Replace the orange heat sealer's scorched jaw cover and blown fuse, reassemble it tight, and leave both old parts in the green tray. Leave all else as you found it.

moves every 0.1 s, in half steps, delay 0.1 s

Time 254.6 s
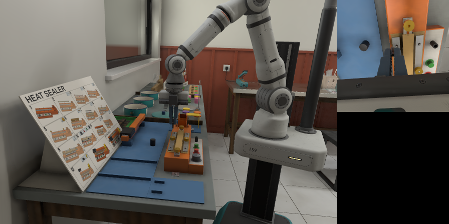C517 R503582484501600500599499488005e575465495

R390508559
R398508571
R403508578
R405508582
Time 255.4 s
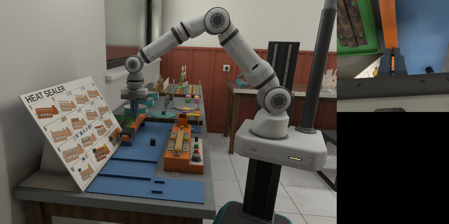C517 R463586516500600500599499488005e545486508

R442542554
R467550530
R487550511
R497538501
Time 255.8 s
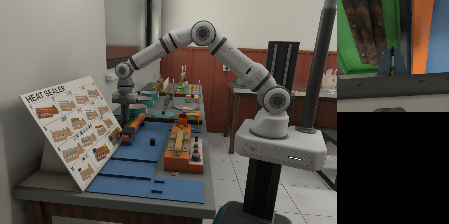C517 R455596523500600500599500488005e537495512

R500526500
R500514500
hold
R501500498
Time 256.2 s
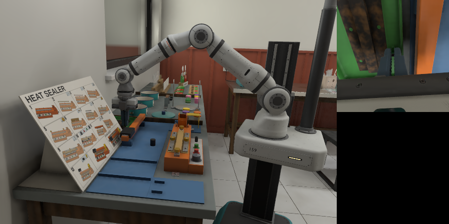C517 R455600523500600500599500488005e536497512

hold
hold
hold
R500500500500500500511
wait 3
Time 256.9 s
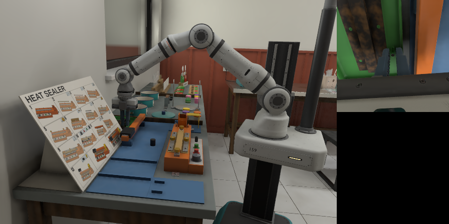C517 R455600523500600500599500488016e536497512

hold
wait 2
R502478501500502500500
R504460500500506500506
R511458501500512500500
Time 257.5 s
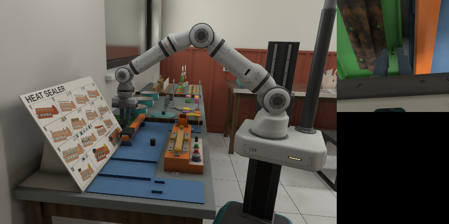C517 R455596523500600500599500486016e537495512

R519472504500520500500
R535486506500540500500
R557494509500562500500
R576498511498584499500
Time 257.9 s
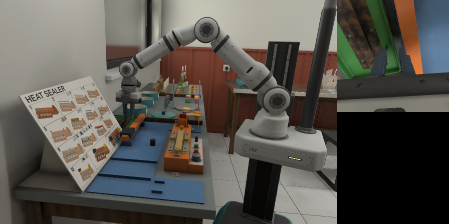C517 R462592524500600500591500459022e543488512

R587498513498598499500
R592500513500604500500
R593502514500604500500
R592504513498604499500
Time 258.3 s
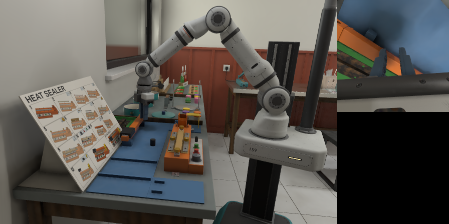C517 R481592527499600500541500409022e555478513

R592504516498606499500
R592506516499606497500
R592506513499604497500
R587506513498600499500
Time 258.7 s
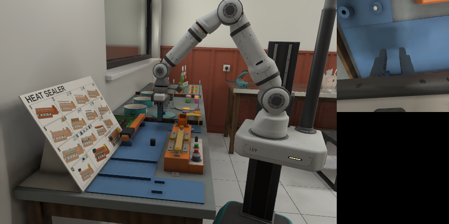C517 R500593529500600500467500406022e566470513

R581504512500592500500
R563504511501572498500
R541502505501548498500
R520502502500526500500
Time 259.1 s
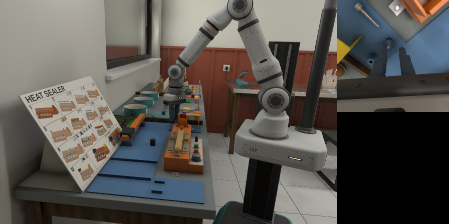C517 R514594531500600500424500435022e574466513

hold
hold
hold
hold
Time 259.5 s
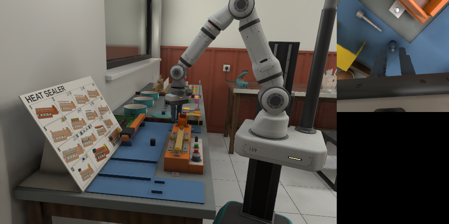C517 R515594531499600500421500438022e574466514

R500512500
R500526500
R500528500
R500520500
hold
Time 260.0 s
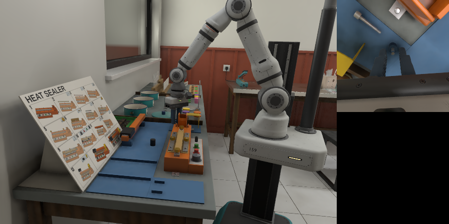C517 R514599531500600500421500438022e571468514

R500504500
hold
R500500500498500499497
R500498500498500499497
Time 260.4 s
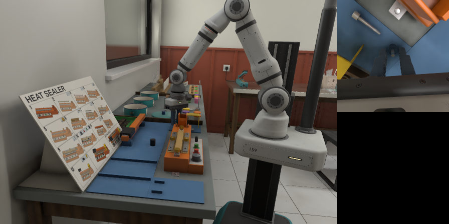C517 R514600531499600500421500438022e570468515

hold
R500500500502500501497
hold
R500500500500500500497
